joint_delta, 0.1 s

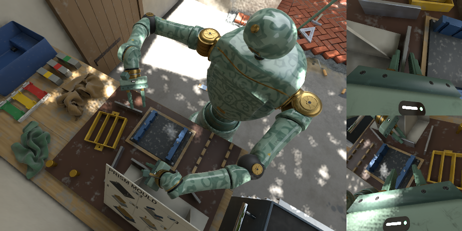R joints 99 73 -75 113 -90 65 -35, 538 -249 195, 43 60 -67, 82 -58 0, 42. L joints 89 7 -76 45 -94 64 -66, 688 -44 47, 19 -68 -71, -96 -26 0, 24. Torso joints 239. Base. Camera 674 90 815, -31 -28 -91, -72 70 3

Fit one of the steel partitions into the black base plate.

L500501500502500500502476 B500500500
